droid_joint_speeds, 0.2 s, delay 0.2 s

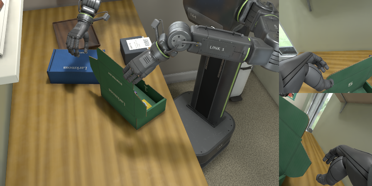R joints 105 57 -111 98 75 -28 40, 626 -205 201, 23 27 -93, 92 27 30, 36, tips 13 15 104, 18 64 105, 3 64 105, -11 65 102, -23 66 92. L joints 108 41 -94 90 91 -54 62, 614 91 306, -3 -50 -87, -100 1 3, 26, tips 13 -20 104, 18 -59 105, 4 -60 105, -10 -59 102, -23 -61 92. Torso joints 708. Base. Camera 1058 618 958, -45 -50 -74, -75 66 1

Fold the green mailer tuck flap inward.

[0.00, 0.00, 0.00, 0.00, 0.00, 0.00, 0.00, 0.54, 0.000, 0.000, 0.000, 0.000, 0.000, 0.000, 0.000, 0.000, 0.000, 0.000, 0.000, 0.000, 0.000, 0.000, 0.000, -0.08, -0.09, -0.16, 0.21, -0.52, 0.26, 0.48, 0.83, 0.005, -0.063, -0.019, -0.005, 0.032, -0.010, 0.000, 0.015, -0.005, 0.000, 0.024, 0.000, 0.000, 0.029, 0.000, 0.000, 0.000, 0.000, 0.00]
